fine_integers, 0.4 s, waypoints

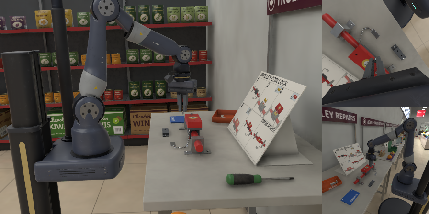R 425 103 137, 0 1 -100, -89 45 1, 10. Base. Camera 317 -1100 432, 1 97 -23, 100 -2 -4
42504,10257,13698,-16418,26724,161,951,0,0,0

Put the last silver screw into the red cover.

46612,5484,12743,-21248,22992,22,0,-8,13,1
